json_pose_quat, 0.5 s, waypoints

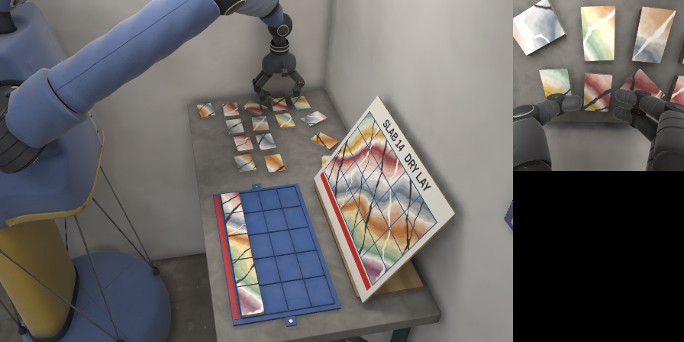R 739 279 873, 0 0 -100, -100 -4 0, 49, tips 0 -36 159, 15 35 160, -15 35 160. Base. Camera 539 -1137 1810, 6 74 -66, 100 -10 -1
{"arm": {"position": [0.739, 0.279, 0.873], "rotation": [0.000, -0.722, 0.692, 0.003], "gripper": 0.049, "thumb": [0.000, -0.036, 0.159], "index": [0.015, 0.035, 0.160], "middle": [-0.015, 0.035, 0.160]}, "base": [0.000, 0.000, 0.000]}

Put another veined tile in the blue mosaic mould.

{"arm": {"position": [0.742, 0.278, 0.850], "rotation": [0.000, -0.718, 0.696, 0.003], "index": [0.015, 0.034, 0.160], "middle": [-0.015, 0.034, 0.160]}}
